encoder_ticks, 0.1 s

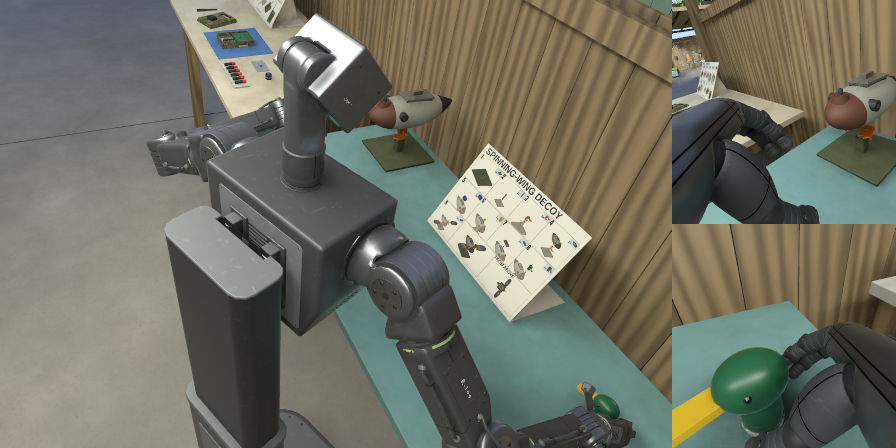R joints -6 40 6 66 39 -17 61, 477 -549 836, 60 30 -74, 45 -90 0, 61, tips 13 2 105, 20 76 106, 5 76 106, -8 34 55, -18 33 50. L joints -4 60 1 112 19 -49 85, 546 428 1086, 57 -22 -79, -66 -69 -29, 50, tips 12 -7 104, 20 -70 105, 6 -70 105, -8 -34 55, -18 -33 50. Torso joints 854. Base. Camera -401 -467 1888, 56 48 -67, 70 -71 8
1982,2498,2115,2805,2493,1860,2743,61,13,2,105,20,76,106,5,76,106,-8,34,55,-18,33,50,2006,2734,2065,3326,2267,1494,3020,50,12,-7,104,20,-70,105,6,-70,105,-8,-34,55,-18,-33,50,854,0,0,2048

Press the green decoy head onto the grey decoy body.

2022,2484,2088,2756,2491,1880,2729,55,13,5,105,20,73,106,5,71,106,-8,34,55,-18,33,49,2005,2734,2066,3327,2267,1494,3020,50,12,-8,104,19,-70,105,6,-70,106,-8,-34,56,-18,-33,50,854,0,0,2048
